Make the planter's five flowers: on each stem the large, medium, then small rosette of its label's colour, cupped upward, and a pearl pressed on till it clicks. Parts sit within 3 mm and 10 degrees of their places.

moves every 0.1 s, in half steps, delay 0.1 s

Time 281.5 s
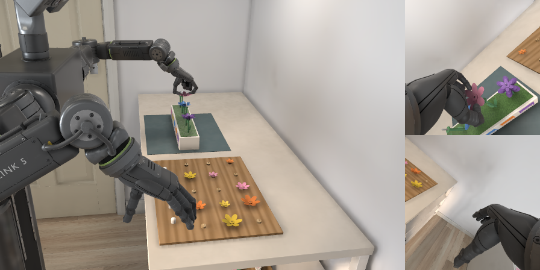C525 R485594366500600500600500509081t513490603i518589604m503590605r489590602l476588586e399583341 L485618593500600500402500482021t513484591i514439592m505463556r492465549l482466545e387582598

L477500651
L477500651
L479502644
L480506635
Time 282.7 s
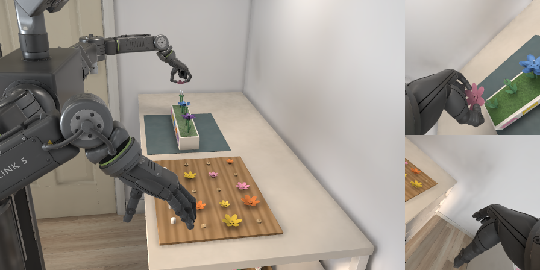C525 R485594366500600500600500509081t513490603i518589604m503590605r489590602l476588586e399583341 L478622643500600500402500483021t513484591i514439592m505463556r492465549l482466545e394578598

hold
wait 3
L498498494
hold
hold
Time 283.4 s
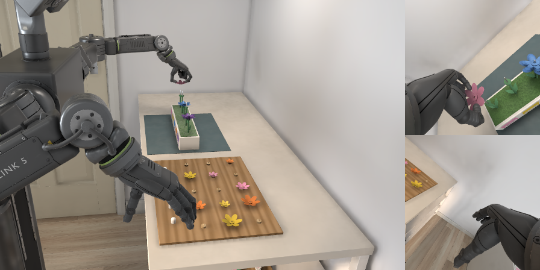C525 R485594366500600500600500509081t513490603i518589604m503590605r489590602l476588586e399583341 L478623643500600500402500482021t513484591i514439592m505463556r492465549l482466545e394578598

hold
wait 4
L497508499
L497518499500498500500
L497530499
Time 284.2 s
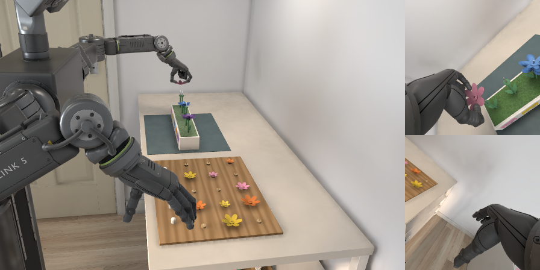C525 R485594366500600500600500509081t513490603i518589604m503590605r489590602l476588586e399583341 L478623642500600500402500482021t513484591i514439592m505463556r492465549l482466545e394578598

L497534499
L497530499500498500500
L497524499
L497516499
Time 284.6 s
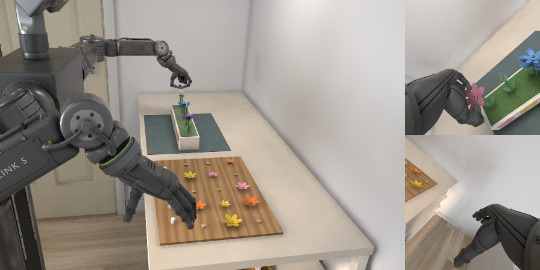C525 R485594366500600500600500509081t513490603i518589604m503590605r489590602l476588586e399583341 L478628642499600500402499481021t513484591i514439592m505463556r492465549l482466545e394578598

L497510499
L497506499
L497506499
L497506499
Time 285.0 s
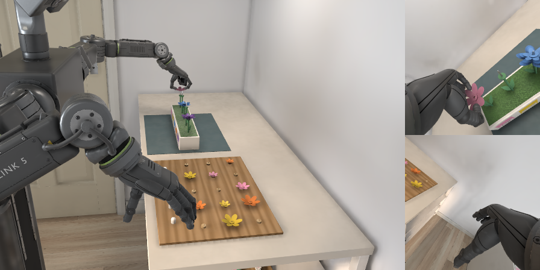C525 R485594366500600500600500509081t513490603i518589604m503590605r489590602l476588586e399583341 L478630642500600500402500481021t513484591i514439592m505463556r492465549l482466545e394578598

L497506499
hold
hold
hold
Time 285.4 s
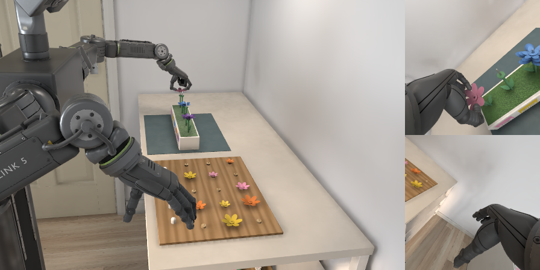C525 R485594366500600500600500509081t513490603i518589604m503590605r489590602l476588586e399583341 L478632642499600500402500481021t513484591i514439592m505463556r492465549l482466545e394578598

hold
L499504498
L499508498
L497512499
L497514499
L497516499
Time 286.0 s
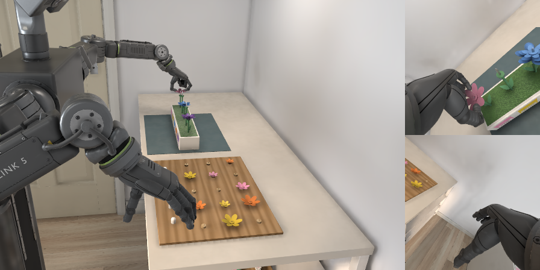C525 R485594366500600500600500509081t513490603i518589604m503590605r489590602l476588586e399583341 L478633642500600500402500481021t513484591i514439592m505463556r492465549l482466545e394578598

L498514501
hold
L497504499
L497500499
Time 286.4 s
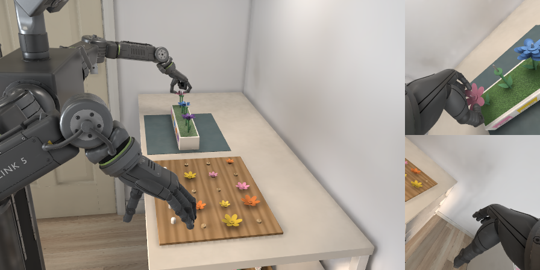C525 R485594366500600500600500509081t513490603i518589604m503590605r489590602l476588586e399583341 L478635642499600500402500481021t513484591i514439592m505463556r492465549l482466545e395578598

hold
hold
Lt500497499i500504499
Lt500500499i500499500m500500503r500500502l501501502
Lt498504500i499494500m500500505r500502505l501501503
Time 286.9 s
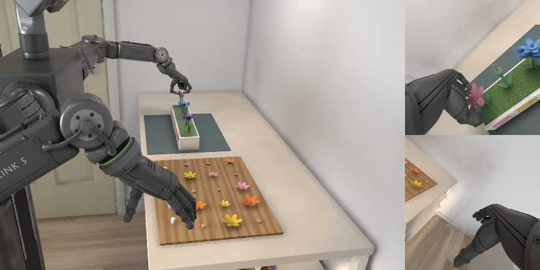C525 R485594366500600500600500509081t513490603i518589604m503590605r489590602l476588586e399583341 L478635642500600500402500481021t513484591i514439592m505463556r492465549l482466545e395578598

Lt499506500i499493500m500500505l501502503
Li499494500m500500504r500501504l500501502
hold
Li500499500l500500501
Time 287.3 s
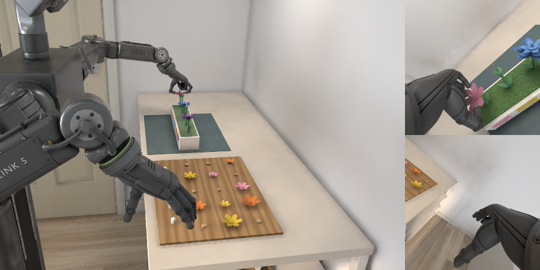C525 R485594366500600500600500509081t513490603i518589604m503590605r489590602l476588586e399583341 L478635642500600500402500481030t512490591i513431592m505464562r492466555l482468549e395578598

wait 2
Ll500499501
L497496499
hold
L497494499
L497490499
L501476496
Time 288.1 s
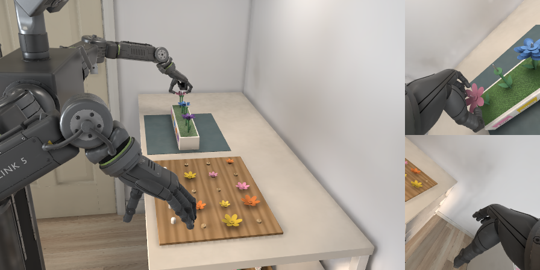C525 R485594366500600500600500509081t513490603i518589604m503590605r489590602l476588586e399583341 L478635642500600500402500481030t512490591i513431592m505464562r492466556l482467550e395578598

L502458493
L508438480
L513424464
L524424439500498500500
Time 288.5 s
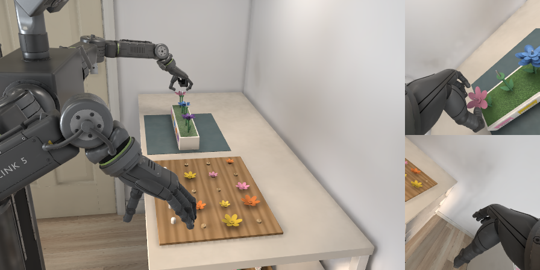C525 R485594366500600500600500509081t513490603i518589604m503590605r489590602l476588586e399583341 L478630641500600500402500481030t512490591i513431592m505464562r492466556l482467550e394578598

L532436413500496500500
L541454391500494500500
L549472376500492500500
L553486368499490498500
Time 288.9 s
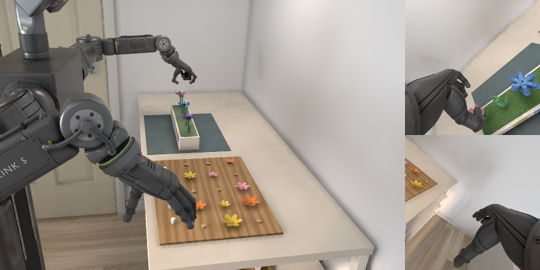C525 R485594366500600500600500509081t513490603i518589604m503590605r489590602l476588586e399583341 L483620630499600500402499479030t512490591i513431592m505464562r492466556l482467550e391578598

L555494363499490498500
L554500361497488499500
L554504361497488499500
L554510361498488501500
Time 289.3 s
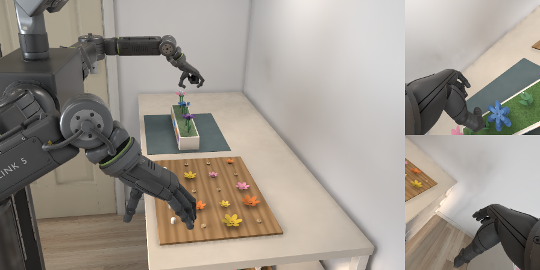C525 R485594366500600500600500509081t513490603i518589604m503590605r489590602l476588586e399583341 L492618609500600501404500474030t512490591i513431592m505464562r492466556l482467550e394577598

Re499500498 L554516361500488500500e573472498
L553522364500488500500e584466493
L554526366499488498500
L553532368499488498500
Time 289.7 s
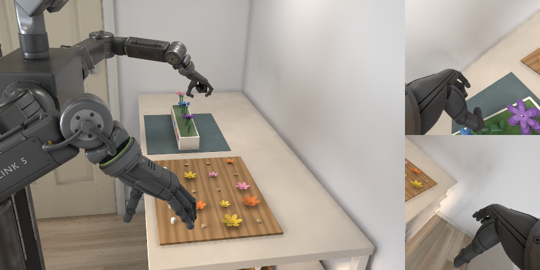C525 R485594366500600500600500509081t513490603i518589604m503590605r489590602l476588586e399583341 L501620586499600501406500467030t512490591i513431592m505464562r492466556l482467550e406573598

L550538367497488499500
L550542367497488499500
L551544369497488499500
L553544368499488498500e631488437
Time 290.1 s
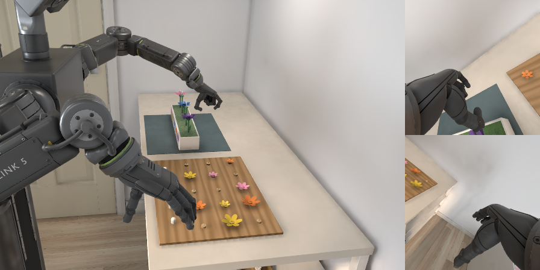C525 R485594366500600500600500509081t513490603i518589604m503590605r489590602l476588586e399583341 L509626565499600501408500461030t512490591i513431592m505464562r492466556l482467550e423568594

L553544368500488500500
L553544368500488500500
L551546369500488500500
L551546369499488498500e612520399
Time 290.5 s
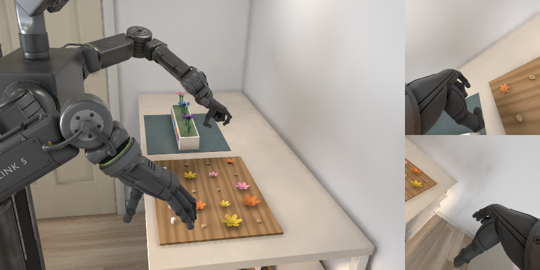C525 R485594366500600500600500509081t513490603i518589604m503590605r489590602l476588586e399583341 L518633544499600501411500455030t512490591i513431592m505464562r492466556l482467550e443567583

L551544369499488498500e604518389
L551544369499488498500e597512376
L549544371499490498500e585514372
L549544376499492498500e573526372
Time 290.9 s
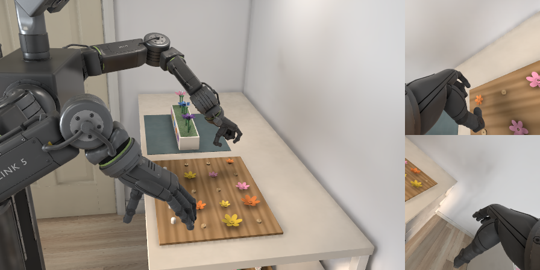C525 R485594366500600500600500509081t513490603i518589604m503590605r489590602l476588586e399584341 L526641523499600501414500449030t512490591i513431592m505464562r492466556l482467550e461570566

L545544383499494498500e558536379
L540544400e542540393
L531540418e529536410
L523534442
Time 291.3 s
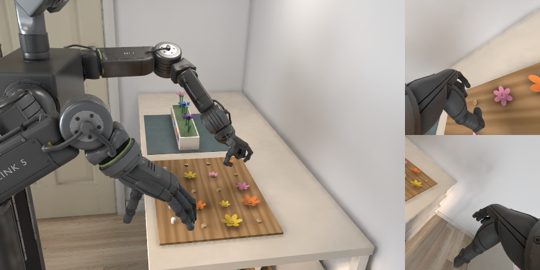C525 R485594366500600500600500509081t513490603i518589604m503590605r489590602l476588586e398583341 L534648503499600501416500445030t512490591i513431592m505464562r492466556l482467550e471574546

L513524464
L507516483
hold
hold
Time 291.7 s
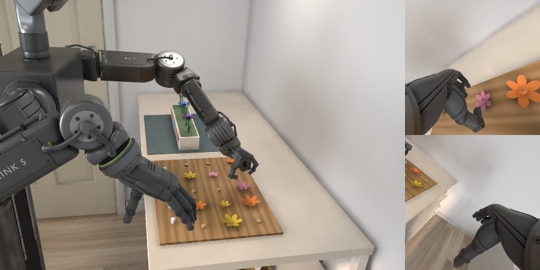C525 R485594366500600500600500509081t513490603i518589604m503590605r489590602l476588586e398583341 L537653495499600501416500445030t512490591i513431592m505464562r492466556l482467550e473579537

hold
L498498501
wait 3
L497498505
hold
hold
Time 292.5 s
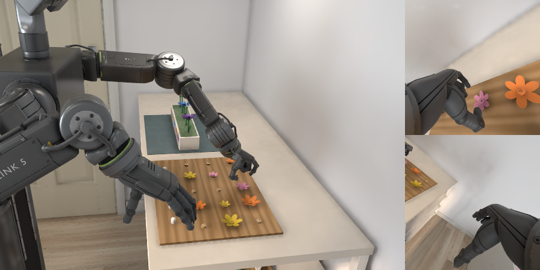C525 R485594366500600500600500509081t513490603i518589604m503590605r489590602l476588586e398583341 L537654495500600501416500445030t512490591i513431592m505464562r492466556l482467550e474579537

hold
hold
L497512503t500498500i500503500
L497526505t500499500i500502499
L497540505t500497500i500504499m500500498r500500498l500500498
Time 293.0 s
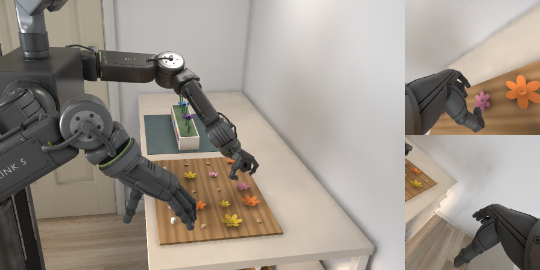C525 R485594366500600500600500509081t513490603i518589604m503590605r489590602l476588586e398583341 L537654495500600501416500445030t512490591i513432592m505464562r492466556l482467550e473579537

L499544504t501498500i500501500m499500500r499500500l500501500
L499538503t501496499i500503500m500500499r500500499l500500499
L496528501t501499500i500500501m500500501r500500501l500500501
L496516501
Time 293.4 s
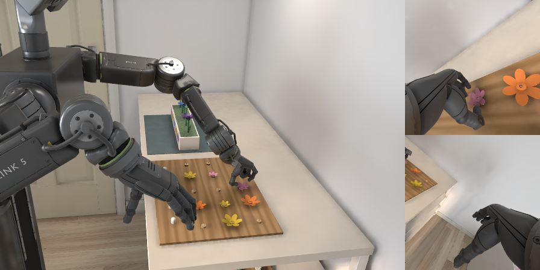C525 R485594366500600500600500509081t513490603i518589604m503590605r489590602l476588586e398583341 L537661496500600501416500445025t513487591i513435591m505464562r492466555l482467549e473584536

Lt500501500i500499500
hold
hold
hold
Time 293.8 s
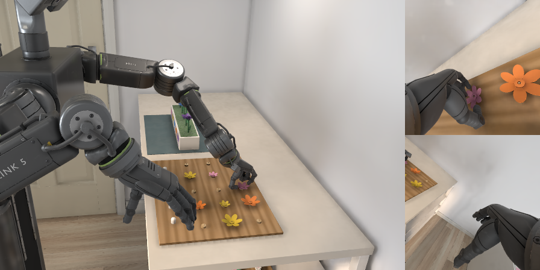C525 R485594366500600500600500509081t513490603i518589604m503590605r489590602l476588586e398583341 L537663496500600501416500445025t513487590i513435591m505464562r492466556l482467550e473585535

Lt501495500i501505500
L499498503
Lt500496500i500505500
Lt500498500i500505500
Li500504500
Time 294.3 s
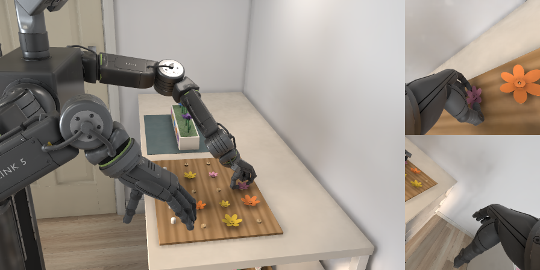C525 R485594366500600500600500509081t513490603i518589604m503590605r489590602l476588586e398583341 L537663496500600501416500445018t514482591i514440591m505464562r492466556l482467550e473585536

Lt500503500i500501500
Lt500500499i501502499m500500499r500500499l500500499
Lm500500497r500500497l501500498
L498498501t500497499i500504499
L498494501t500497500m500500497r500500497l501500498
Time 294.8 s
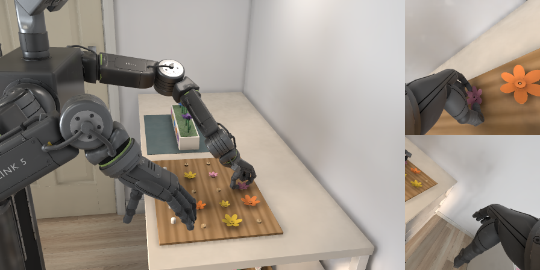C525 R485594366500600500600500509081t513490603i518589604m503590605r489590602l476588586e398583341 L537663496500600501416500445017t514483590i515442591m505463561r492466554l482467549e473585536

L498490501i500504499m500500497l500500498
L499486503t500497499r500500498
L496478508t500497499i501505499m500500498r500499498l500499498
L492466515
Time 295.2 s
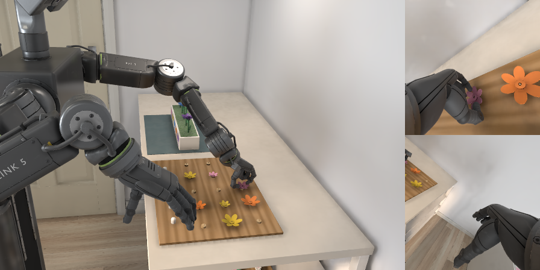C525 R485594366500600500600500509081t513490603i518589604m503590605r489590602l476588586e398583341 L537662496500600501416500445016t514482591i514442592m505463557r492467551l482467547e473584536

L485452530e493460541
L476440553e488448559
L467436577500502500500
L459434596498504501500
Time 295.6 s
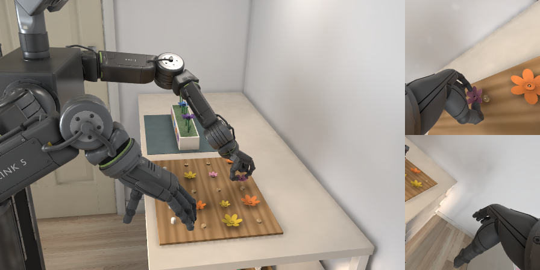C525 R485594366500600500600500509081t513490603i518589604m503590605r489590602l476588586e398583341 L536655500500600501416500445016t514481591i514442592m505463556r492466550l482466545e472579541

L452438613498506501500
L447444624501508502500e435452619
L444448629501510502500e426456614
L444450629501512502500
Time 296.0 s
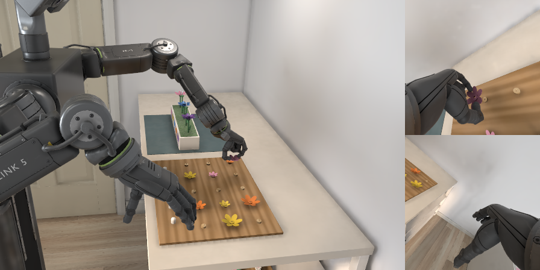C525 R485594366500600500600500509081t513490603i518589604m503590605r489590602l476588586e398583341 L529645516500600500415500448016t514481591i514442592m505463556r492466550l482466545e465571559

L444450629501512502500
L444452629500512500500
L444452629500512500500e390484592
L444452629500512500500e383488584
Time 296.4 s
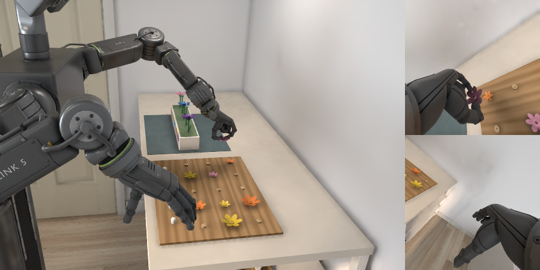C525 R485594366500600500600500509081t513490603i518589604m503590605r489590602l476588586e398583341 L521637536500600500412500453016t514481591i514442592m505463556r492466550l482466545e451566577

L444452629501512502500e378494575
L444452627501512502500e376504565
L444452627501514502500e372522558
L444452627500514500500e378532545
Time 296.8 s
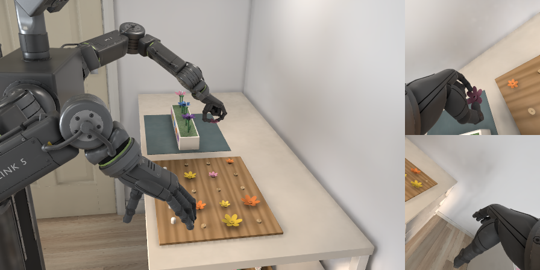C525 R485594366500600500600500509081t513490603i518589604m503590605r489590602l476588586e398583341 L513630557500600500409500459016t514481591i514442592m505463556r492466550l482466545e431565590

L444456629500512500500
L445460631500512500500
L445464631500512500500
L443470631500514500500
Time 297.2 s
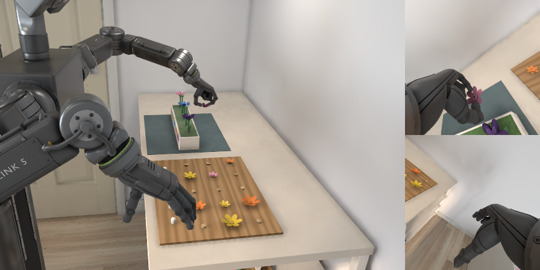C525 R485594366500600500600500509081t513490603i518589604m503590605r489590602l476588586e399584341 L504623577500600500406500466016t514481591i514442592m505463556r492466550l482466545e412570597

L443478631501514502500
L442484634502514499500
L442488634502512499500
L442492636502512499500
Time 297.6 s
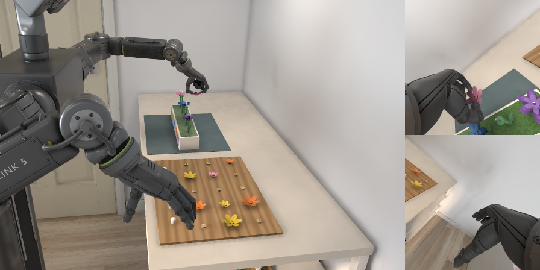C525 R485594366500600500600500509081t513490603i518589604m503590605r489590602l476588586e399584341 L496619598500600499404500473016t514481591i514442592m505463556r492466550l482466545e398576599

L442496634502510499500
L442500634503510501500
L444504627503508501500
L447508619503506501500
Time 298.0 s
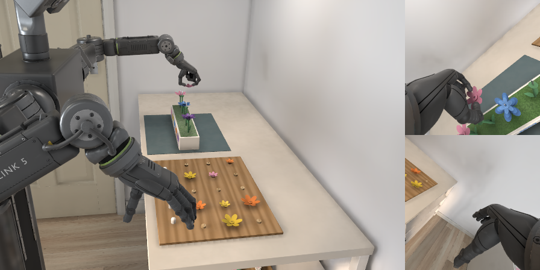C525 R485594366500600500600500509081t513490603i518589604m503590605r489590602l476588586e399584341 L487618620500600499402500479016t514481591i514442592m505463556r492466550l482466545e392579598

L454512602502504499500
L464518582
L473520558
L482518535
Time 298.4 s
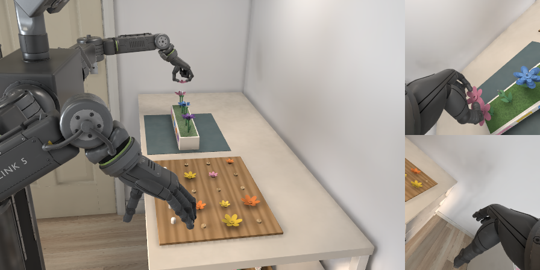C525 R485594366500600500600500509081t513490603i518589604m503590605r489590602l476588586e399584341 L480620638500600500402500482016t514481591i514442592m505463556r492466550l482466545e393578598

L490512520
hold
hold
hold
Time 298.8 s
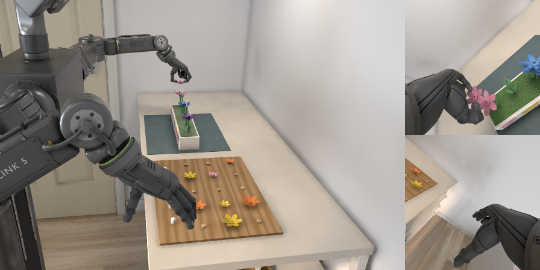C525 R485594366500600500600500509081t513490603i518589604m503590605r489590602l476588586e399584341 L478622643500600500402500482016t514481591i514442592m505463556r492466550l482466545e394578598

hold
hold
hold
L498500494
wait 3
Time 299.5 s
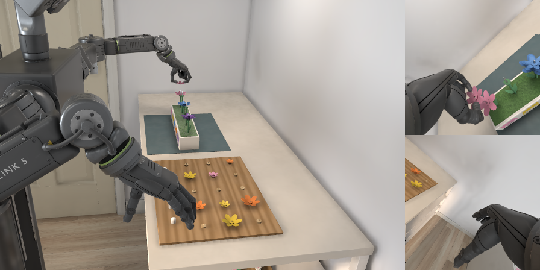C525 R485594366500600500600500509081t513490603i518589604m503590605r489590602l476588586e399584341 L478623642500600500402500482016t514481591i514442592m505463556r492466550l482466545e394578598

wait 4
L498508501
L498520501500498500500
L498530501
L499534498500496500500
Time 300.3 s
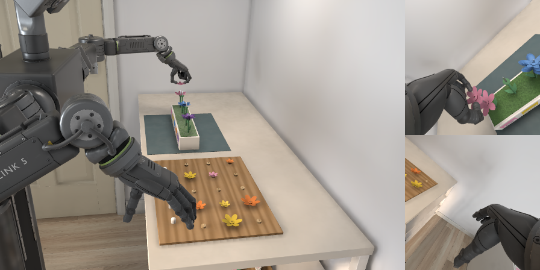C525 R485594366500600500600500509081t513490603i518589604m503590605r489590602l476588586e399584341 L478624642500600500402500482016t514481591i514443592m505463556r492466550l482466545e394578598

L499530498
L499524498
L497516499
L497510499
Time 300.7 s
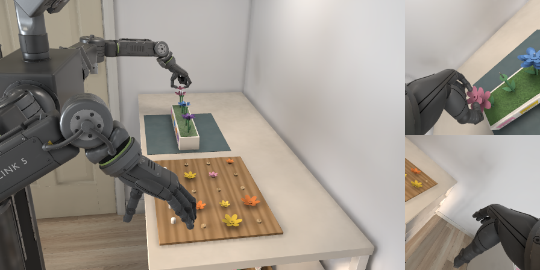C525 R485594366500600500600500509081t513490603i518589604m503590605r489590602l476588586e399584341 L478629642500600500402500480016t514481591i514443592m505463556r492466550l482466545e394578598

L497506499
L497506499
L498506501
L498506501
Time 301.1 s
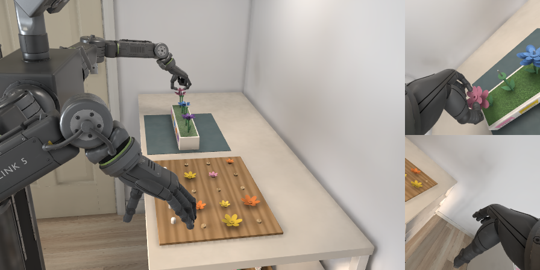C525 R485594366500600500600500509081t513490603i518589604m503590605r489590602l476588586e399584341 L478631642500600500402500480016t514481591i514443592m505463556r492466550l482466545e394578598

hold
hold
hold
hold
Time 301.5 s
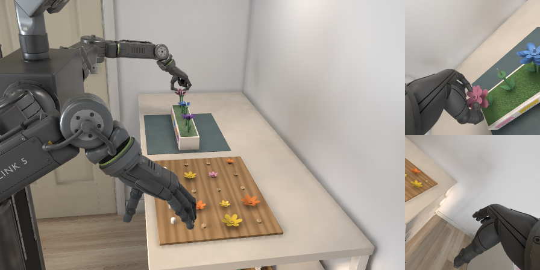C525 R485594366500600500600500509081t513490603i518589604m503590605r489590602l476588586e399584341 L478632643500600500402500480016t514481591i514443592m505463556r492466550l482466545e394578598

L497504499
L497508499
L497512499
L499512498
hold
